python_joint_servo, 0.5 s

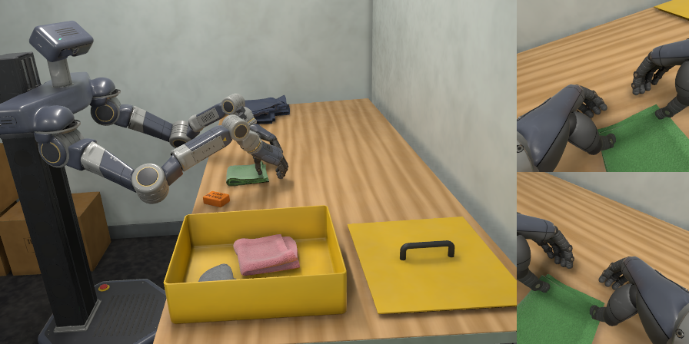R joints 16 73 -54 56 60 -68 28, 681 -49 39, -11 38 -92, 99 14 -6, 45, tips 15 17 125, 21 77 126, 4 77 126, -13 78 122, -28 80 109. L joints 11 65 -40 63 39 -77 39, 672 48 38, -5 -39 -92, -100 -4 7, 45, tips 15 -17 124, 21 -77 126, 4 -78 126, -13 -78 121, -28 -80 109. Torso joints 407. Base. Camera 711 -1530 639, -4 93 -38, 100 1 -8
right.servo_j([0.282, 1.277, -0.940, 0.972, 1.054, -1.189, 0.493])
right.gripper.move(0.045)
right.move_thumb(0.015, 0.017, 0.125)
right.move_index(0.021, 0.077, 0.126)
right.move_middle(0.004, 0.077, 0.126)
right.move_ring(-0.013, 0.078, 0.122)
right.move_little(-0.028, 0.080, 0.109)
left.servo_j([0.195, 1.137, -0.695, 1.107, 0.685, -1.336, 0.675])
left.gripper.move(0.045)
left.move_thumb(0.015, -0.017, 0.124)
left.move_index(0.021, -0.077, 0.126)
left.move_middle(0.004, -0.078, 0.126)
left.move_ring(-0.013, -0.078, 0.121)
left.move_little(-0.028, -0.080, 0.109)
torso.move(0.407)
base.move(0.000, 0.000, 0.000)

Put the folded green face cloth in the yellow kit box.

right.servo_j([0.275, 1.268, -0.927, 0.955, 1.026, -1.096, 0.455])
right.gripper.move(0.046)
right.move_thumb(0.015, 0.016, 0.125)
left.servo_j([0.198, 1.126, -0.693, 1.102, 0.649, -1.234, 0.647])
left.gripper.move(0.046)
left.move_thumb(0.015, -0.016, 0.124)
left.move_index(0.021, -0.076, 0.125)
left.move_middle(0.004, -0.078, 0.125)
left.move_ring(-0.013, -0.078, 0.122)
